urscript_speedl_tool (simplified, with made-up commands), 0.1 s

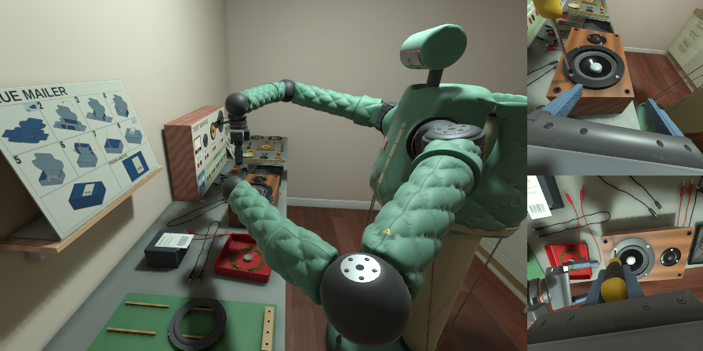R -96 335 951, 0 100 0, 1 0 100, 29. L -23 459 861, 30 53 80, 94 0 -35, 110. Base. Camera 1443, 0 40 92, 100 -1 0

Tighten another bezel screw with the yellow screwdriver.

right: speedl(in_tool([0.000, -0.003, 0.034, 0.00, 0.00, -0.41]), a=5)
right: rq_move(211)
left: speedl(in_tool([0.000, 0.000, 0.000, 0.00, 0.00, 0.00]), a=5)
left: rq_move(0)
set_base([0.000, 0.000, 0.00])
